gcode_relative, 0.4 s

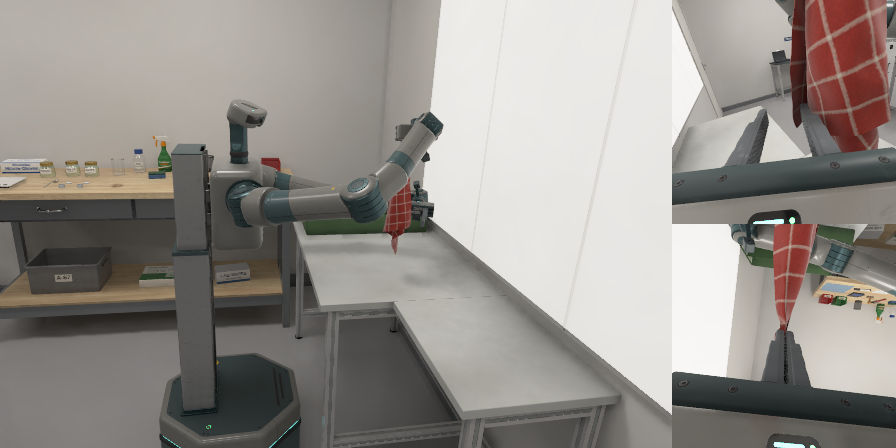R 627 -114 1324, 9 96 -27, -100 9 0, 2. L 681 -143 1027, -43 -90 -9, -90 43 0, 49. Base. Camera 43 -1658 1536, 21 93 -31, 98 -21 4

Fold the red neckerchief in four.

T1 G91 G1 X0.0 Y0.0 Z0.0 A0.0 B0.0 C0.0 S0.0
T2 G91 G1 X-14.0 Y6.6 Z-0.4 A0.0 B0.0 C0.0 S12.4
